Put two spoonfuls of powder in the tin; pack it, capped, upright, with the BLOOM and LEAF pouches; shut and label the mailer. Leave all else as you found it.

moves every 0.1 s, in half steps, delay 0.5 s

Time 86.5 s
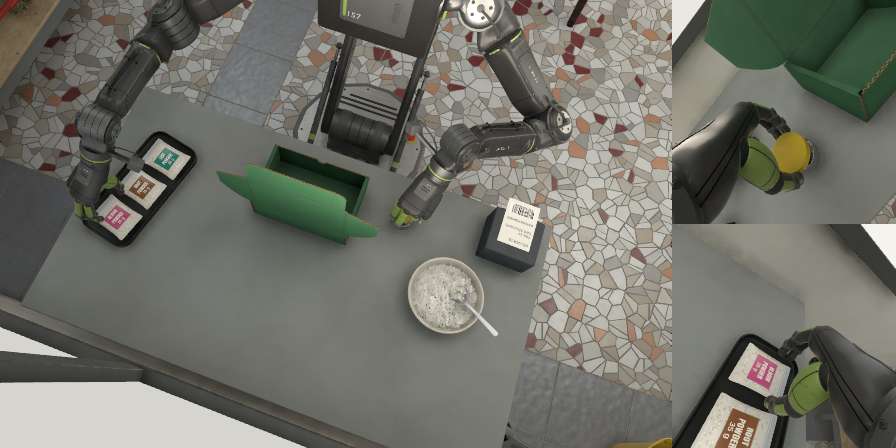C573 R382771346500600500442500419061t515509624i524585626m506585625r491540566l479539560e421729438 L553772343500600500565500576055t515491624i524422625m506421625r490457556l478459551e635751387

hold
L493514493512500492500t500485499i500507499m499507498
L486526486520500484500t500482498i499509499m499509498
L487526487517500486500t500481498
L495520496
L506510506
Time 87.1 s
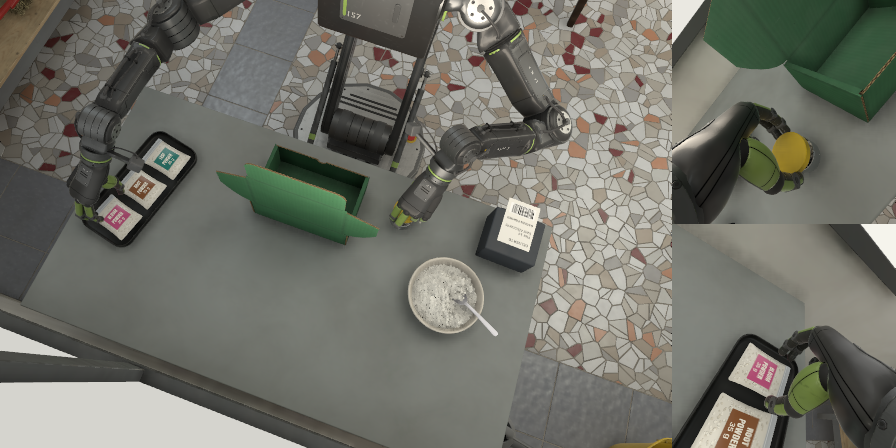C573 R382771346500600500442500419061t515509624i524585626m506585625r491540566l479539560e421729438 L553772343500600500565500576055t515491624i524422625m506421625r490457556l478459551e635752387

L511502512498500501500
L509504510488500511500
L507508507478500517500
L506506506483500514500
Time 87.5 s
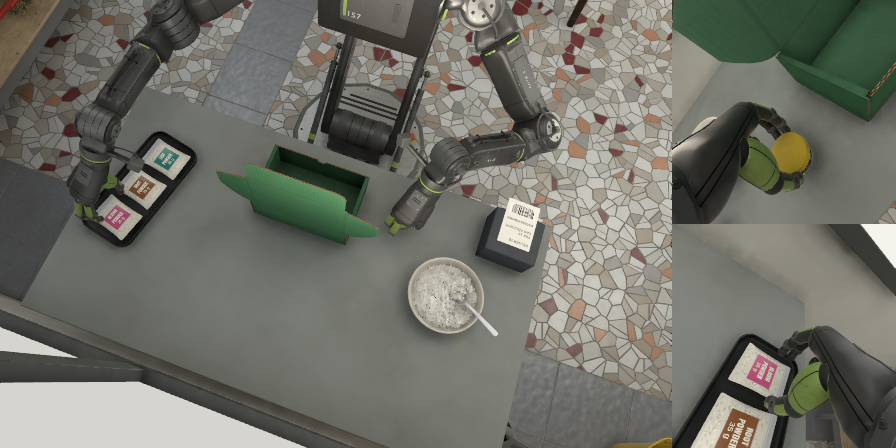C573 R381771346500600500442500419061t515509624i524585626m506585625r491540566l479539560e421729438 L551776341508599510564487575054t515491624i524422625m506422625r490457556l478459551e628753383

hold
hold
hold
hold
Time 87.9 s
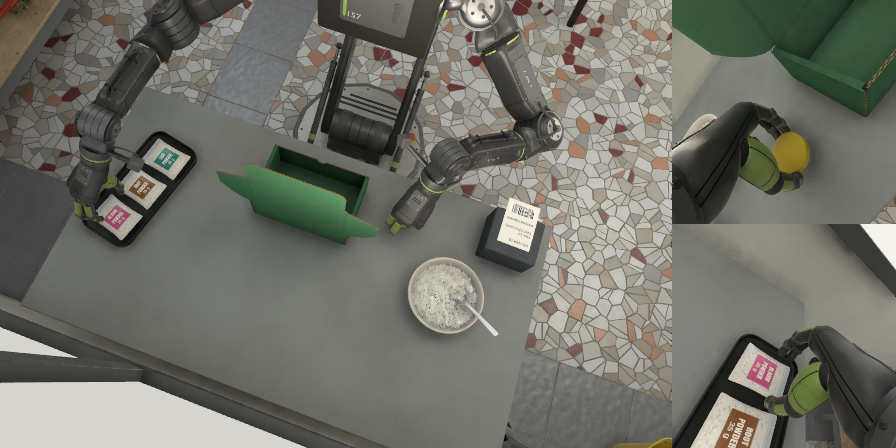C573 R382770346500600500442500419061t515509624i524585626m506585625r491540566l479539560e421729438 L552778342506600507565491576054t515491624i524422625m505422625r490457556l478459551e631753386

hold
hold
hold
hold
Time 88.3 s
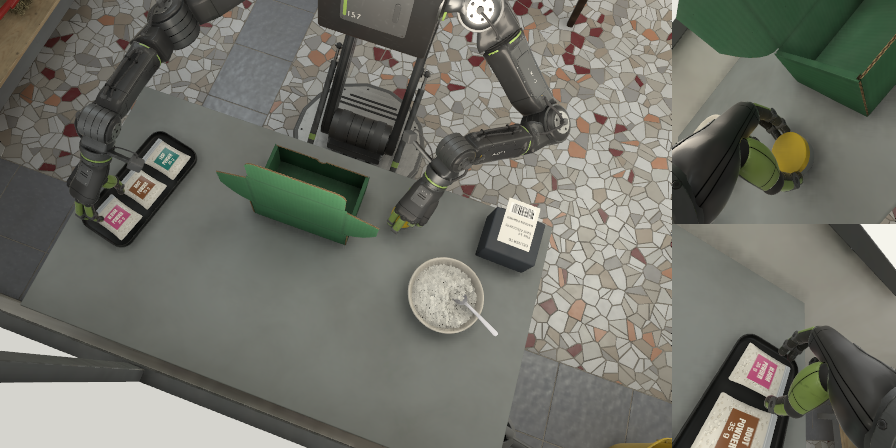C573 R382771346500600500442500419061t515509624i524585626m506585625r491540566l479539560e421729437 L552779342500600500565500576054t515491624i524422625m505422625r490457556l478459551e635754390

L501504502t501478498i499511499m500511498
L501510502t502471496i499514498m500514497
L501514502t502470495i499515498m500514496
L501518502t502468494i499516497m500515496
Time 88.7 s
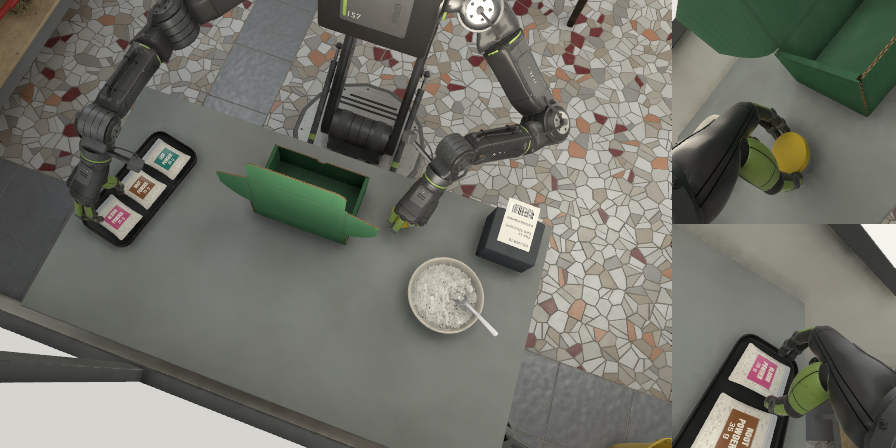C573 R382770346500600500442500419061t515509624i524585626m506585625r491540566l479539560e421729438 L552779342500600500565500576054t515491624i524422625m505422625r490457556l478459551e635754390

hold
Li499515498
Lt502468495
hold
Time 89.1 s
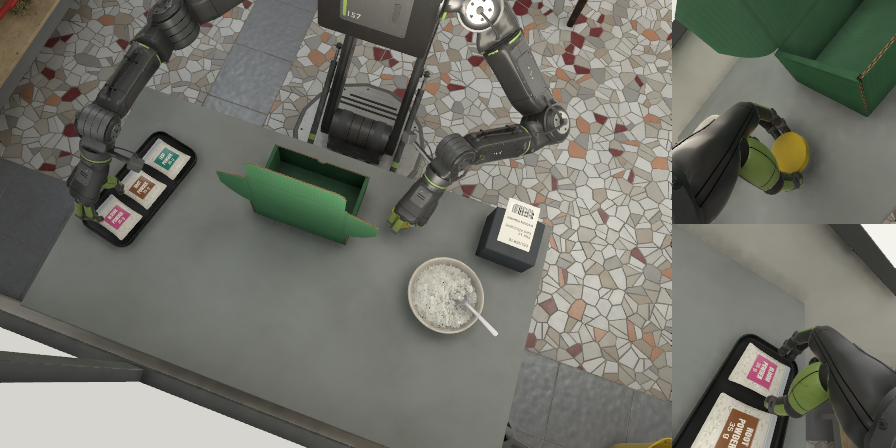C573 R382770346500600500442500419061t515509624i524585626m506585625r491540566l479539560e421729438 L552780342499600499565501576053t515491624i524422625m505422625r490457556l478459551e635754390

hold
hold
hold
L502514503502500499500
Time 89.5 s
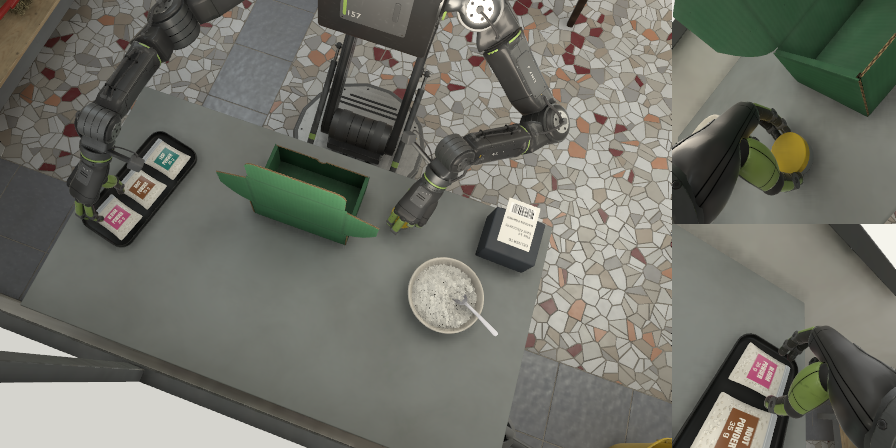C573 R382770346500600500442500419061t515509624i524585626m506585625r491540566l479539560e421729437 L552780342499600499565501576053t515491624i524423625m506423624r490457556l478459551e635755390

hold
hold
hold
hold
